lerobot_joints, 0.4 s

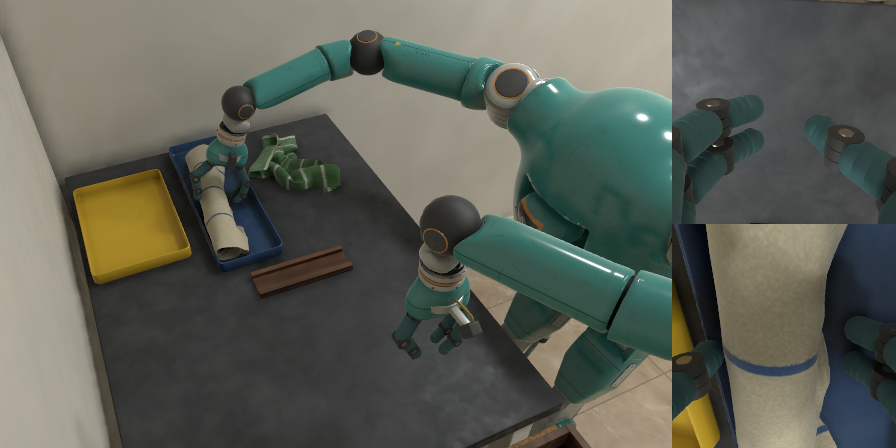R joints 84 82 -68 68 93 -62 -170, 624 -514 38, 31 -3 -95, -95 5 -31, 71, tips 0 -45 146, 12 43 147, -12 44 147. L joints 129 66 -88 103 -68 87 64, 486 144 204, 0 -1 -100, 100 0 0, 24, tips 0 21 145, 12 -20 147, -12 -20 147. Torso joints 408. Base. Camera 833 576 932, -31 -67 -67, -91 42 0
{"right_j1.pos": 83.8, "right_j2.pos": 81.9, "right_j3.pos": -68.1, "right_j4.pos": 67.9, "right_j5.pos": 92.7, "right_j6.pos": -61.7, "right_j7.pos": -169.7, "right_grip.pos": 56, "right_thumb_x.pos": 0.0, "right_thumb_y.pos": -44.5, "right_thumb_z.pos": 145.5, "right_index_x.pos": 11.5, "right_index_y.pos": 43.3, "right_index_z.pos": 146.8, "right_middle_x.pos": -11.5, "right_middle_y.pos": 43.6, "right_middle_z.pos": 147.0, "left_j1.pos": 129.5, "left_j2.pos": 65.6, "left_j3.pos": -87.8, "left_j4.pos": 103.0, "left_j5.pos": -68.4, "left_j6.pos": 87.2, "left_j7.pos": 63.6, "left_grip.pos": 19, "left_thumb_x.pos": 0.0, "left_thumb_y.pos": 21.0, "left_thumb_z.pos": 145.4, "left_index_x.pos": 11.5, "left_index_y.pos": -19.9, "left_index_z.pos": 146.6, "left_middle_x.pos": -11.5, "left_middle_y.pos": -19.5, "left_middle_z.pos": 147.1, "t1.pos": 408.1, "forward.pos": 0.0, "left.pos": 0.0, "turn_left.pos": 0.0}

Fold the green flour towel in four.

{"right_j1.pos": 86.6, "right_j2.pos": 87.4, "right_j3.pos": -67.3, "right_j4.pos": 73.9, "right_j5.pos": 93.5, "right_j6.pos": -65.7, "right_j7.pos": -166.2, "right_grip.pos": 56, "right_thumb_x.pos": 0.0, "right_thumb_y.pos": -45.0, "right_thumb_z.pos": 145.4, "right_index_x.pos": 11.5, "right_index_y.pos": 44.1, "right_index_z.pos": 146.7, "right_middle_x.pos": -11.5, "right_middle_y.pos": 43.0, "right_middle_z.pos": 146.5, "left_j1.pos": 129.6, "left_j2.pos": 65.6, "left_j3.pos": -87.7, "left_j4.pos": 103.0, "left_j5.pos": -68.3, "left_j6.pos": 87.3, "left_j7.pos": 63.6, "left_grip.pos": 19, "left_thumb_x.pos": 0.0, "left_thumb_y.pos": 21.0, "left_thumb_z.pos": 145.5, "left_index_x.pos": 11.5, "left_index_y.pos": -19.5, "left_index_z.pos": 146.5, "left_middle_x.pos": -11.5, "left_middle_y.pos": -19.9, "left_middle_z.pos": 146.5, "t1.pos": 407.8, "forward.pos": 0.1, "left.pos": 0.0, "turn_left.pos": 0.0}
